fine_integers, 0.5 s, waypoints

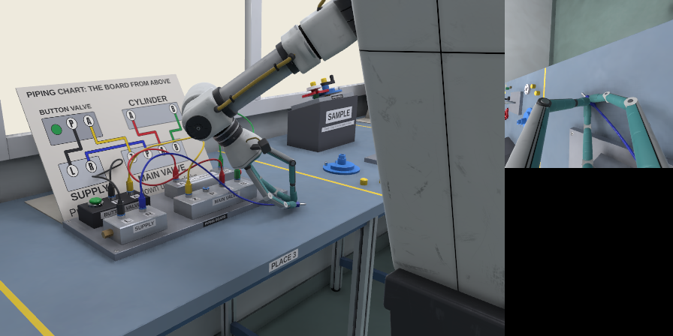R 584 -436 821, -29 -59 -75, 43 62 -66, 2, tips 0 -4 195, 9 2 197, -9 2 197. Base. Camera -70 268 1187, 71 -64 -29, -67 -75 1
58444,-43645,82068,-7928,-27187,10496,155,0,-353,19480,891,189,19700,-873,161,19705,0,0,0

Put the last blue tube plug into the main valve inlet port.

61313,-39473,88505,-14395,-29073,4633,1409,0,662,19083,-1500,-813,18598,1514,-864,18602,8,0,0
